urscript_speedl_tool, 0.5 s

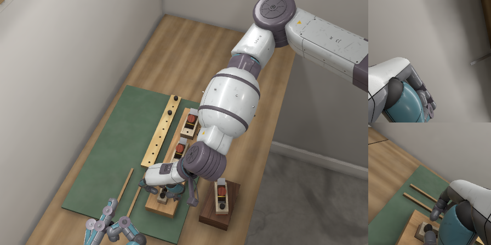R -57 1056 493, 0 100 0, -95 0 31, 12, tips 24 35 133, 26 80 135, 8 55 89. L -131 698 296, 5 -17 98, 100 1 -4, 0, tips 29 -54 100, 26 -60 154, 8 -54 93. Base. Camera 1130, 1 81 58, 100 -1 0

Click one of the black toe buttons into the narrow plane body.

speedl(in_tool([0.000, 0.000, -0.033, 0.00, 0.00, 0.00]), a=5) # right
rq_move(229) # right
set_thumb([0.000, 0.000, 0.000]) # right
set_index([0.000, 0.000, 0.000]) # right
set_middle([0.002, 0.000, 0.003]) # right
speedl(in_tool([0.000, 0.000, 0.000, 0.00, 0.00, 0.00]), a=5) # left
rq_move(255) # left
set_thumb([0.000, 0.000, 0.000]) # left
set_index([0.000, 0.000, 0.000]) # left
set_middle([0.000, 0.000, 0.000]) # left
set_base([0.000, 0.000, 0.000])
